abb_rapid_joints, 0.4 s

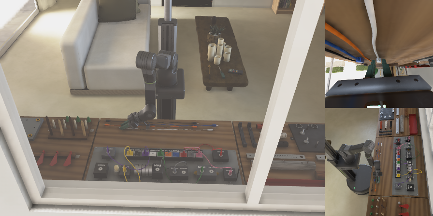R joints 17 69 111 -107 55 0, 444 -283 18, -1 -82 -57, 100 0 0, 19. Torso joints 524. Base. Camera 1991 12 1422, -78 -2 -63, -3 100 0
MoveAbsJ [17.2,68.7,111.1,-106.8,55.0,-0.3], vmax, fine, tool0;
g_MoveTo 18.6;
Set_torso [523.7];
Set_base [0.0,0.0,0.0];

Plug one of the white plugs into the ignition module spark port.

MoveAbsJ [17.4,69.4,110.7,-107.3,55.2,0.3], vmax, fine, tool0;
g_MoveTo 0.4;
